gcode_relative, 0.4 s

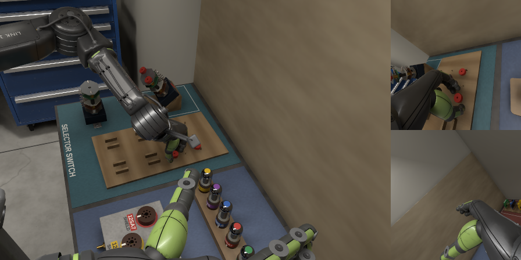R 448 -294 436, 82 55 -14, 57 -82 6, 96, tips 15 -12 123, 21 106 124, 4 106 125, -13 107 122, -28 104 102. L 547 135 24, 0 0 -100, -74 -68 0, 32, tips 15 -23 124, 24 -71 125, 6 -70 125, -10 -40 66, -21 -39 60. Base. Camera 328 -418 684, 32 65 -69, 92 -37 9

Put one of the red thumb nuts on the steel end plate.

T2 G91 G1 X0.1 Y-0.2 Z-1.0 A0.0 B0.0 C0.0 S12.0
T2 M100 (thumb) -0.1 -11.3 0.0
T2 M100 (index) 0.0 11.2 -0.2
T2 M100 (middle) 0.0 10.7 -0.1
